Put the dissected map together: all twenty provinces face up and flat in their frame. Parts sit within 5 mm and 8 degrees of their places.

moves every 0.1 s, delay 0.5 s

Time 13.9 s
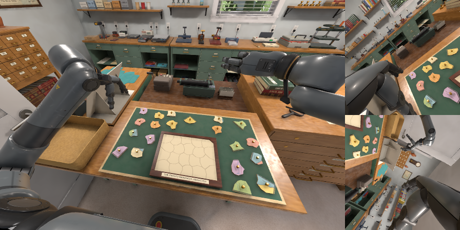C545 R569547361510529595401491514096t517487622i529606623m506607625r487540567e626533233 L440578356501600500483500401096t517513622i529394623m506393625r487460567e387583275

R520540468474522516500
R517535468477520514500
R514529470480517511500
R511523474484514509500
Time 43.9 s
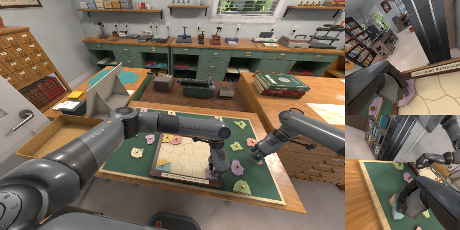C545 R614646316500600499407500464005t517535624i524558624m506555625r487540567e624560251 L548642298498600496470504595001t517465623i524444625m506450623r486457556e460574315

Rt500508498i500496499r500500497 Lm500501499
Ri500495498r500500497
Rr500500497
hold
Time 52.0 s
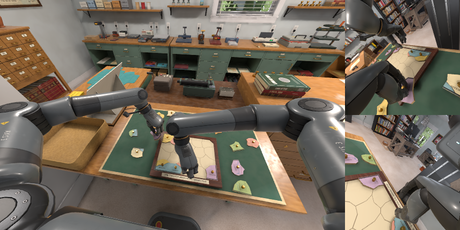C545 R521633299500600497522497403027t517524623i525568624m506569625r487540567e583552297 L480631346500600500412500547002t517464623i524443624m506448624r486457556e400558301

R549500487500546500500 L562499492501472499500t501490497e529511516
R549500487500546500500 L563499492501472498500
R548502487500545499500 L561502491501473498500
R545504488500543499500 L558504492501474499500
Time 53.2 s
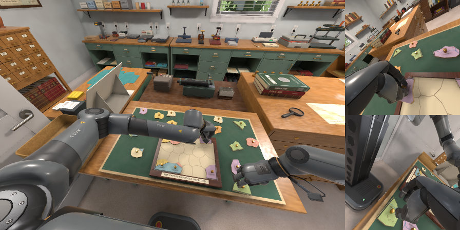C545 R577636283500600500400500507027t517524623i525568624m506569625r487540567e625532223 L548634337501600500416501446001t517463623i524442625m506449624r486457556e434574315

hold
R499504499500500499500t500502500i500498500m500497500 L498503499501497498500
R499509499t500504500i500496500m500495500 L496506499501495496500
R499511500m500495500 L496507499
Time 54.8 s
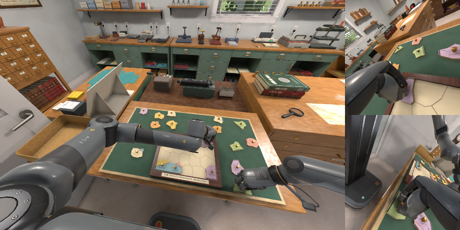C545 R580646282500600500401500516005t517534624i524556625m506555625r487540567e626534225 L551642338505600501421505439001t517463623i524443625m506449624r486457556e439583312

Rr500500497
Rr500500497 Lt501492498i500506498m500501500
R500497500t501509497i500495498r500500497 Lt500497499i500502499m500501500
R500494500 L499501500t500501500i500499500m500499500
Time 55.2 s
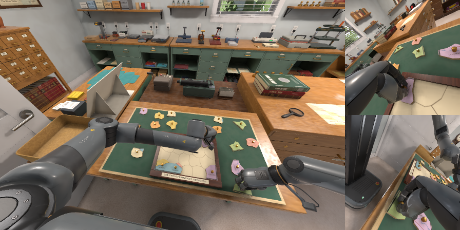C545 R580646282500600500401500516003t517535623i524555624m506554624r487540565e626534225 L551642338505600501421505439001t517463623i524443625m506449624r486457556e439583312

R500493501r500501497 Lt500501500i500499500m500498500
R500492501 Lt500502500i500498500m500497500
R500491500 Lt500503500i500498500m500497500
R499490500500499500500r500501499 L500499499t500507500i501495500m500492500r500501502
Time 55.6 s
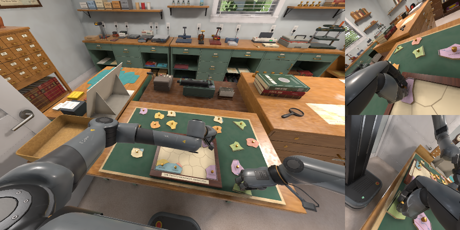C545 R580646282500600500401500516002t517536623i524555624m506554624r487540561e626534225 L551642338505600501421505439001t517464623i524443625m506449624r486457556e439583312

R499489501500498500500 L500494500t500514500i501490499m500483499r500501505
R498487503500497500500 L500487501t500514500i501492500m500486500r500501505
R497486505500495500500r500501499 L498482505500498500500t500505500r500501505
R495487507500492500500 L493480509500495501500t500499501m500498501r500501505
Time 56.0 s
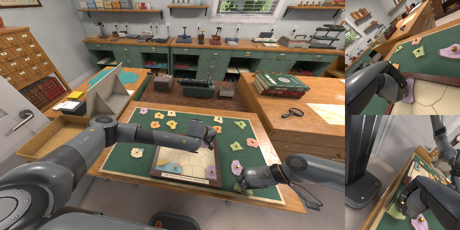C545 R580643282500600500401500516002t517536623i524555624m506554624r487541558e626533223 L551642338505600501421505438004t517465623i525440625m506447624r486457556e439583312

R493489511499488500500 L486482518500490501500r500501505
R490490516500483500500 L478488528500484501500t500498500i500501500
R485493523500475500500 L469494539499478500500
R481496529500468499500e500515554 L461497547499473500500e488497499
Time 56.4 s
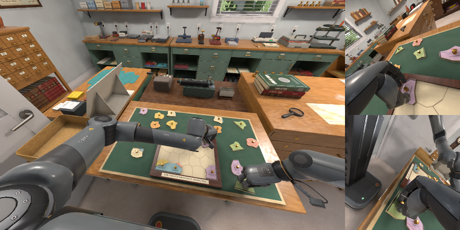C545 R579638283500600500401500512002t517536623i524555624m506554624r487542557e625531221 L551639338505600501421505438030t517478623i525431625m506432624r487458561e439582312

R478499534500463499500 L457498552499470501500
R476499538500459500500 L456499555500469501500
R475500538500458500500 L456501554499469501500
R475500537501459500500e471517564 L456501553499469501500e506497503
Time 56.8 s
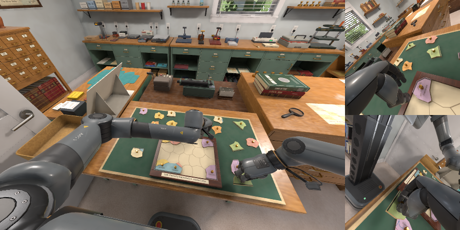C545 R576633289500600500400500491002t517536623i524555624m506554624r486543556e626533227 L543632348504600501434504425028t517475624i525431625m506431625r487459566e436579313

R475502536501459500500e465514560 L456501553499469501500e510495504
R477503534501461499500e462514552 L458503551500471501500e515497504
R480508530501466499500e463515542 L464508544500474501500e519499503
R484512524500473500500e468514531 L472512535500479500500
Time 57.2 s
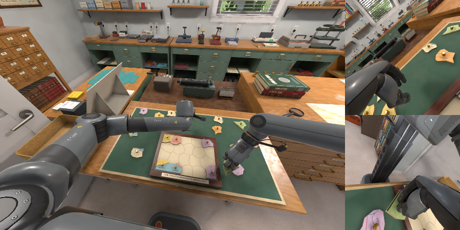C545 R566632303500600500421500439002t517536623i524555624m506554624r486543556e624540252 L526632370503600501472502404027t517475623i525432625m506431625r487459566e432578312

R490514516500482500500 L481512524500486500500
R494514509501489500500 L489512514500491501500
R497510504501495500500 L495509506
R499505501 L499506502
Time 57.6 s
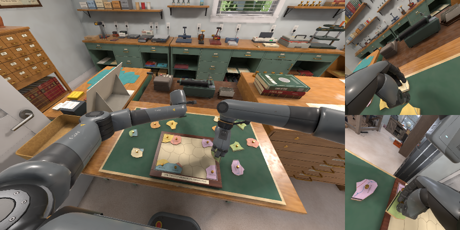C545 R556633319499600501469501405002t517536623i524555624m506554624r486543556e610547278 L508633393501600500517500401027t517475623i525432625m506431625r487459566e436577314

R500502499
hold
hold
hold
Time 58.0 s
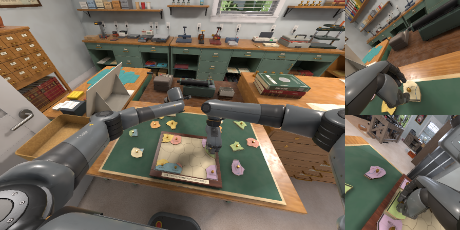C545 R552639325499600500493500400002t517536623i524555624m506554624r486543556e599553288 L500638402501600499536499407027t517475623i525432625m506431625r487459566e444577314

R499499498499497500500 L501504500t500496500i499506500m500505500
R499499496498494499500 L501509500
R499502496 L501512500t500496500i499506500m500505500
R499505498 L500512500t500497500i499506500m500505500
R500506499 L500508500t500497500i499506500m500505500
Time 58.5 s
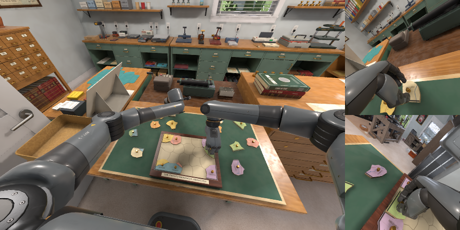C545 R552640325499600501493501400002t517536623i524555624m506554624r486543556e598554288 L500639402501600500535499406027t517475623i525432625m506431625r487459566e445578314

R501506500 L500505500t500497501i499507500m500505500
R502504502 Lt500496500i499507499m500506499
R503502504 Lt500495500i499506499m500506500
R503501504 Lt500494500i500502500m500505500
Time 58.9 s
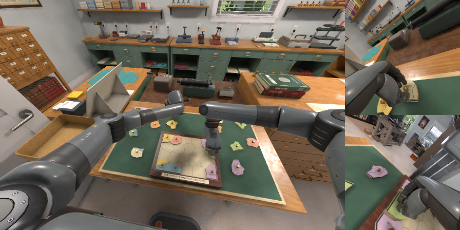C545 R552640324500600499498499400002t517536623i524555624m506554624r486543556e598554289 L501643403501600499535499406017t517471623i525438625m506436625r487459566e446579314

R503501502 Lt500498500i500501500m500500499
R502501501 Lt500494498i500503499m500501498r500500499
R501502501 Lt501490496i500506497m500504497r500500497
Lt501488496m500506498
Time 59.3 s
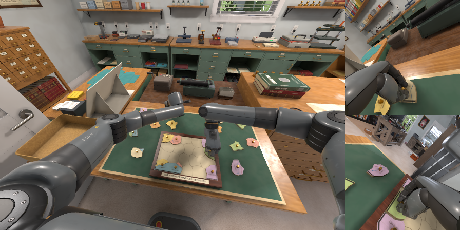C545 R552643325500600499498499400002t517536623i524555624m506554624r486543556e597555289 L500645403501600500535499406006t517467624i524446625m506443624r487459566e447580313

Lr500500497
Li500504499m500507497r500500497
hold
Rt500507498i500497499m500496498 L500498500r500500497
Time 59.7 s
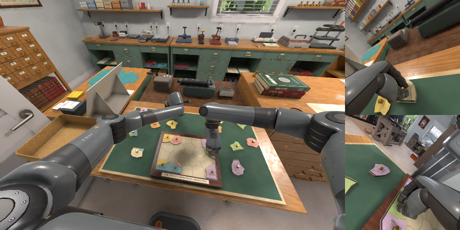C545 R553643326500600499498499400002t517536623i524555624m506554624r486543556e597556289 L500645403501600500535499406003t517465624i524448625m506444624r487459566e447580313

Rt500502500i500499500m500499500 L501490500
R501501499t500499500i500501500m500501500 L501481500r500499497
Rt500499500i500501500m500501500 L501475499500502500500
Rt500498500i500502500m500502500 L502474496500506499500e483489503
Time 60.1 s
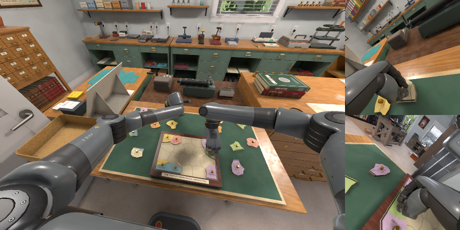C545 R553643326500600499498499400002t517536623i524555624m506554624r486543556e597556289 L500645403501600500535499406001t517464623i524449624m506444624r487459562e447580313

Rt500498500i500503500m500502500 L505477491500513500500r500499498e478489502
R500500500t501494500i501507500m500507500r500499502 L508484486500521500500e473493499
R500495500t501488500i501511500m500513499r500499505 L512491479500531500500e468496496
R501488501t500487500m500510500r500498506 L515495474500539500500e466495494
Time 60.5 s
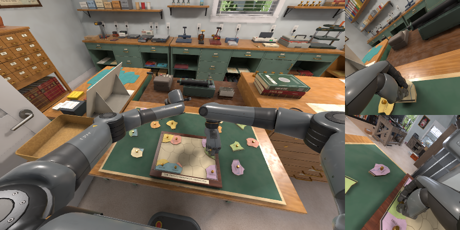C545 R553643325500600499498499400004t517534623i524555624m506556624r486543556e597556289 L501639403501600500535500406001t517464623i524450624m506444624r487459559e446579314

R502483501500502500500t500494500r500498506 L516498471499544500500e470494494
R503482500500506500500t499501501i500502501r500499505 L517500469499546500500e475491495
R508485501500514501500r500500504 L518500468499547500500e482488498
R513490503500522501500t500502500 L519499469499547500500e489485500
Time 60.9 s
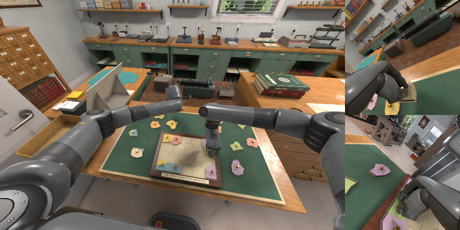C545 R553643325500600499498499400013t517531623i525560624m506561624r487542557e597556289 L503631398501600500512500401001t517464623i524450624m506444624r486458557e437575315

R519494503500531500500 L519500469499547499500
R522497504500537500500e523493480 L519500469499548499500
R524499504500541501500e524493476 L518500469499547500500
R524499505500543501500e524493474 L519499469499547500500
